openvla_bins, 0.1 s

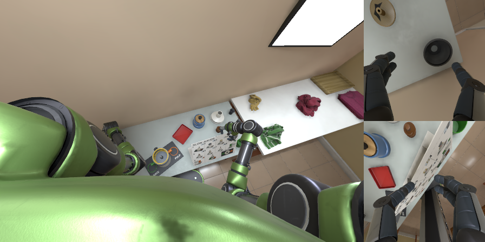R 306 98 842, 0 44 90, 79 55 -27, 39, tips 0 -29 145, 12 28 147, -12 28 147. L -533 132 995, -2 49 87, -96 -25 12, 115, tips 0 67 145, 12 -66 147, -12 -66 146. Base. Camera 1116, 0 -44 -90

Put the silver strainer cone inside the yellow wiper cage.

128 128 128 128 128 128 80 128 128 128 128 128 128 128 128 128 123 130 134 130 129 129 234 128 128 128 128 128 128 128 128 128 128 128 128
